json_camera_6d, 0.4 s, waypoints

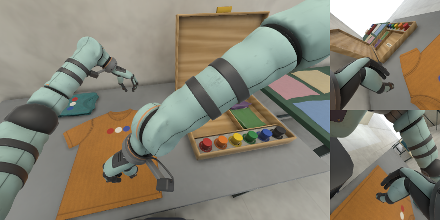R -104 173 320, 0 69 73, -99 12 -11, 20, tips 13 23 104, 17 55 105, 3 56 105. L -167 -97 577, 0 69 72, -99 12 -11, 20, tips 12 -23 105, 18 -56 106, 4 -56 105. Base. Head 0 35. Camera 508, 0 -69 -72
{"right": {"position": [-0.104, 0.173, 0.320], "rotation": [0.163, 0.715, -0.679, -0.987, 0.118, -0.113], "gripper": 0.020, "thumb": [0.013, 0.023, 0.104], "index": [0.017, 0.055, 0.105], "middle": [0.003, 0.056, 0.105]}, "left": {"position": [-0.167, -0.097, 0.577], "rotation": [0.169, 0.712, -0.682, -0.986, 0.124, -0.115], "gripper": 0.020, "thumb": [0.012, -0.023, 0.105], "index": [0.018, -0.056, 0.106], "middle": [0.004, -0.056, 0.105]}, "base": [0.000, 0.000, 0.000], "head": [0.001, 0.612]}

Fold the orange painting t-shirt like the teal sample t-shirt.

{"right": {"position": [-0.086, 0.279, 0.413], "rotation": [0.181, 0.710, -0.680, -0.983, 0.130, -0.126], "gripper": 0.031, "thumb": [0.013, 0.018, 0.104], "index": [0.017, 0.061, 0.105], "middle": [0.003, 0.061, 0.105]}, "left": {"position": [-0.156, 0.005, 0.672], "rotation": [0.182, 0.712, -0.678, -0.983, 0.131, -0.127], "gripper": 0.031, "thumb": [0.012, -0.017, 0.105], "index": [0.018, -0.061, 0.106], "middle": [0.004, -0.061, 0.105]}, "base": [0.000, 0.000, 0.000], "head": [0.003, 0.612]}
